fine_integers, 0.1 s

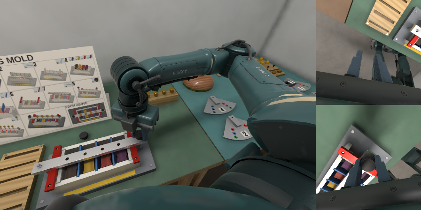R 330 -124 109, 0 -1 -100, -79 -61 0, 28. L 326 311 237, -1 -1 -100, 1 -100 1, 27. Base. Camera 99 -44 465, 61 -39 -69, -53 -85 0
33047,-12393,10935,28113,-13864,71,2799,32570,31118,23734,31314,160,-138,2687,0,0,0

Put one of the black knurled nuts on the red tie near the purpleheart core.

33037,-12394,10947,24732,-19369,208,0,32552,31107,23756,31315,161,-133,2687,2,2,1
